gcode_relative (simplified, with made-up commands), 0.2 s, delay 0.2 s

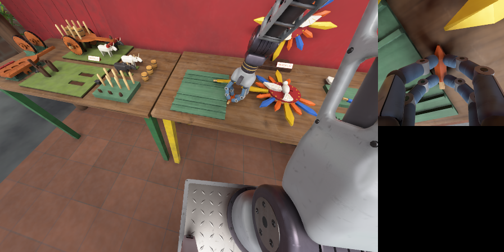R 800 26 864, 3 11 -99, -55 -83 -11, 6, tips 18 -11 145, 18 11 145, -18 11 146, -18 -11 147. Base. Camera 306 197 1299, 56 6 -83, 10 -100 0

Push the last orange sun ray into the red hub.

G91 G1 X1.2 Y-8.1 Z41.6 A0.0 B0.2 C-2.6 S0.0
M100 (thumb) 0.0 2.0 -1.3
M100 (index) 0.0 -3.0 -1.5
M100 (middle) 0.0 -2.5 -1.5
M100 (ring) 0.0 3.1 -1.8
